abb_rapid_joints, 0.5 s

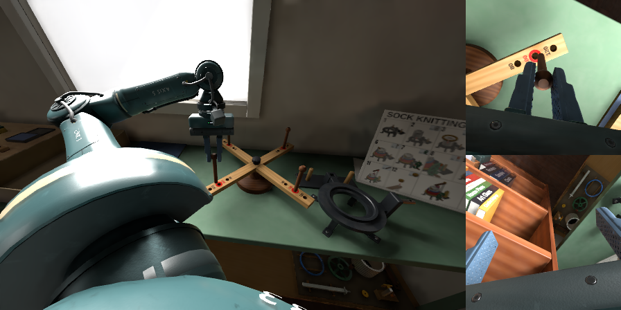R joints -24 139 53 89 -45 104 -143, 399 -257 405, 0 0 -100, 0 100 0, 110. L joints 67 100 -48 126 -65 105 -94, 260 386 210, -11 -13 -99, -82 57 1, 19. Torso joints 335. Base. Head 52 36. Camera 83 69 479, 49 64 -59, 79 -61 0
T_ROB_R: MoveAbsJ [-24.2,138.9,52.8,89.2,-45.3,103.8,-142.5], vmax, fine, tool0;
T_ROB_R: g_MoveTo 110.0;
T_ROB_L: MoveAbsJ [67.3,100.0,-47.5,125.6,-64.8,105.2,-93.5], vmax, fine, tool0;
T_ROB_L: g_MoveTo 18.6;
Set_torso [335.4];
Set_base [0.0,0.0,0.0];
Set_head [52.2,36.1];

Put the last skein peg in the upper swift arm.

T_ROB_L: MoveAbsJ [66.9,98.4,-47.3,125.4,-65.3,105.0,-92.2], vmax, fine, tool0;
T_ROB_L: g_MoveTo 0.6;
